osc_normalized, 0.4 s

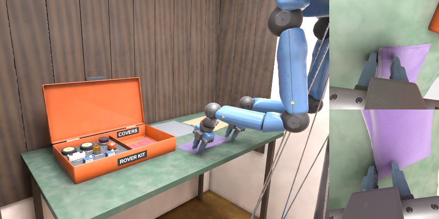R 399 28 23, 38 0 -93, 93 0 38, 28. L 395 295 24, 37 0 -93, 93 0 37, 28. Base. Camera -348 1118 492, 75 -62 -24, -63 -77 1

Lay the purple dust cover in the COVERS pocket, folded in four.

[-0.031, -0.002, 0.097, 0.005, 0.044, -0.001, -0.07, -0.030, -0.006, 0.129, 0.002, 0.058, 0.000, -0.40, 0.000, 0.000, 0.000]
